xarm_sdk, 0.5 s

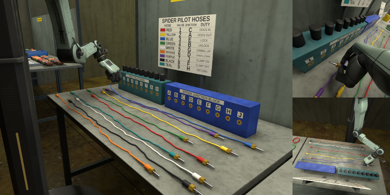R 413 351 82, 11 26 -96, 61 -78 -14, 3, tips 23 40 128, 24 70 131, 8 54 76, -14 51 67. Base. Camera 62 -1089 415, 36 89 -29, 93 -38 0
arm.set_servo_cartesian([413.5, 351.2, 82.4, -171.7, -14.2, 35.9])
arm.set_gripper_position(25)
arm.move_thumb(23.0, 39.7, 128.1)
arm.move_index(24.2, 70.3, 131.1)
arm.move_middle(8.0, 54.0, 75.6)
arm.move_ring(-14.2, 51.4, 67.1)
base.move(0.0, 0.0, 0.0)

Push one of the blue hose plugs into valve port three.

arm.set_servo_cartesian([400.5, 323.3, 83.8, -168.9, -10.1, 16.7])
arm.set_gripper_position(0)
arm.move_thumb(23.8, 49.1, 124.0)
arm.move_index(26.2, 60.1, 125.6)
arm.move_middle(8.0, 54.0, 75.5)
arm.move_ring(-14.3, 51.5, 67.0)
